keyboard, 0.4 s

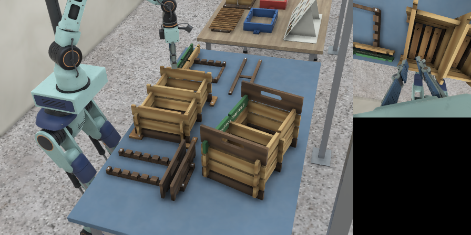R -77 938 1628, 1 100 -1, 14 -1 -99, 26. Base. Camera 1944, -4 61 79, 100 7 0

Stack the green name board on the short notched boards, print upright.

> d11 f10 w78 q16
